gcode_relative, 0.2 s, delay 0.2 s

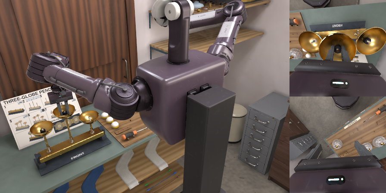R 423 -369 364, -7 -3 -100, 48 88 -6, 110. L 573 305 272, 0 0 -100, 15 99 0, 22. Base. Camera -532 541 933, 72 -49 -49, -58 -82 -4

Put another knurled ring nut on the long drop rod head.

T2 G91 G1 X0.0 Y0.5 Z-0.1 A0.0 B-0.3 C-24.6 S0.3
